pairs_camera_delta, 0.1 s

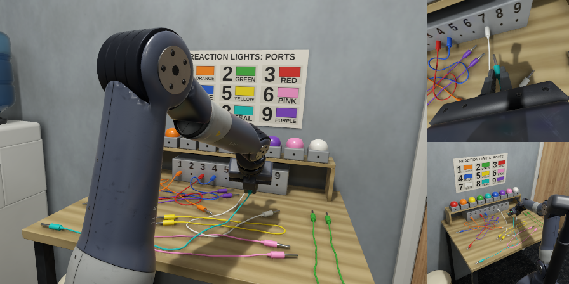R 107 135 812, 10 61 79, 98 8 -18, 13. Base. Camera 1175, 3 -98 -20

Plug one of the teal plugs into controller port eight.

position x=+26 y=-1 z=+32 rotation rx=+0.4 ry=+5.3 rz=+0.7 grip=-13
